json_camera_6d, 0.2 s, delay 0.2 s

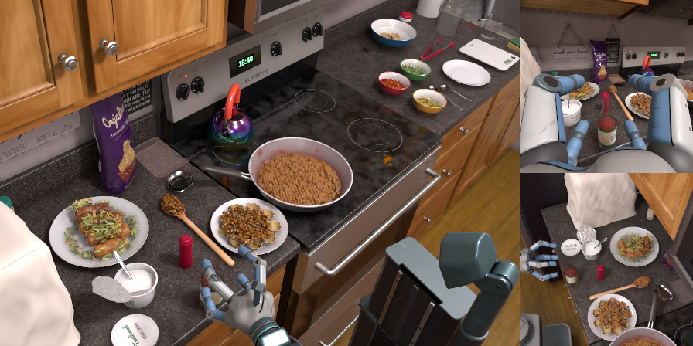R -75 219 1247, -49 -56 67, 57 38 73, 103, tips 0 -61 157, 61 0 158, 0 61 158, -61 0 158. Camera 1178, 9 -75 -66
{"arm": {"position": [-0.075, 0.219, 1.247], "rotation": [0.657, -0.741, -0.135, 0.573, 0.375, 0.728], "gripper": 0.103, "thumb": [0.000, -0.061, 0.157], "index": [0.061, 0.000, 0.158], "middle": [0.000, 0.061, 0.158], "ring": [-0.061, 0.000, 0.158]}}

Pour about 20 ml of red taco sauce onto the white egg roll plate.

{"arm": {"position": [-0.079, 0.247, 1.272], "rotation": [0.657, -0.742, -0.135, 0.573, 0.375, 0.728], "gripper": 0.104, "thumb": [0.000, -0.061, 0.157], "index": [0.061, 0.000, 0.157], "middle": [0.000, 0.061, 0.157], "ring": [-0.061, 0.000, 0.157]}}
